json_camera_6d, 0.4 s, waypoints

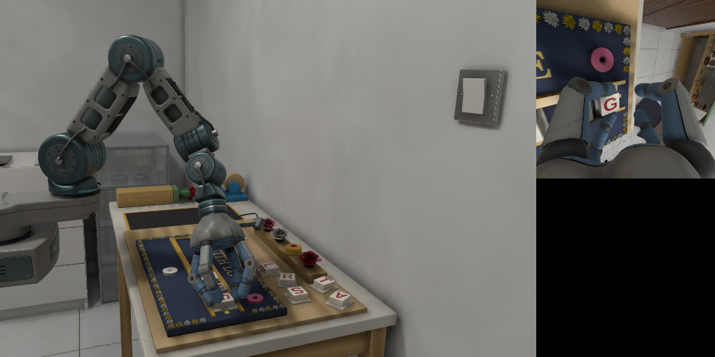R -81 227 883, 19 93 -32, -40 -22 -89, 51, tips 0 -36 157, 34 0 157, 0 34 157, -37 0 157. Camera 484, 3 -97 -22
{"arm": {"position": [-0.081, 0.227, 0.883], "rotation": [0.896, -0.300, -0.328, -0.400, -0.222, -0.889], "gripper": 0.051, "thumb": [0.000, -0.036, 0.157], "index": [0.034, 0.000, 0.157], "middle": [0.000, 0.034, 0.157], "ring": [-0.037, 0.000, 0.157]}}

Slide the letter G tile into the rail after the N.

{"arm": {"position": [-0.090, 0.222, 0.903], "rotation": [0.891, -0.307, -0.335, -0.410, -0.224, -0.884], "gripper": 0.049, "thumb": [0.000, -0.034, 0.157], "index": [0.033, 0.000, 0.156], "middle": [0.000, 0.033, 0.156], "ring": [-0.034, 0.001, 0.156]}}
